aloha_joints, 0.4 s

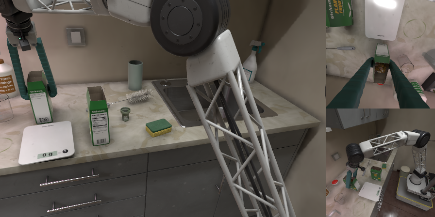R joints -47 27 69 -17 66 46, 825 655 1029, 41 4 -91, -9 100 0, 66. Torso joints 178. Camera -115 461 1471, 81 -30 -50, -31 -95 8
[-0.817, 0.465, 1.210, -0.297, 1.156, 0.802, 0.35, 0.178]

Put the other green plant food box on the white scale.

[-0.819, 0.463, 1.190, -0.296, 1.177, 0.797, 0.31, 0.178]
